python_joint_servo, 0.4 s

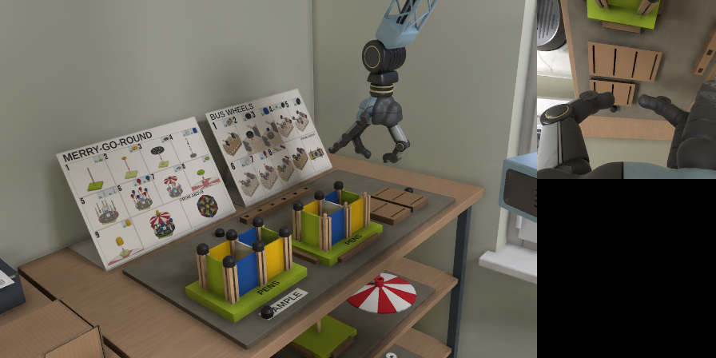R joints 0 44 7 102 -7 32 -17, 740 65 158, 4 2 -100, 89 46 5, 36, tips 0 -31 158, 30 122 160, 0 29 160, -30 124 157. Torso joints 619. Camera -377 849 627, 86 -36 -36, -40 -91 -5
arm.servo_j([-0.003, 0.763, 0.114, 1.784, -0.121, 0.557, -0.294])
arm.gripper.move(0.036)
arm.move_thumb(0.000, -0.031, 0.158)
arm.move_index(0.030, 0.122, 0.160)
arm.move_middle(0.000, 0.029, 0.160)
arm.move_ring(-0.030, 0.124, 0.157)
torso.move(0.619)

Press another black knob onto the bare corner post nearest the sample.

arm.servo_j([0.127, 0.839, 0.111, 1.686, -0.141, 0.611, -0.418])
arm.move_thumb(0.000, -0.030, 0.158)
arm.move_index(0.030, 0.125, 0.156)
arm.move_ring(-0.030, 0.125, 0.157)
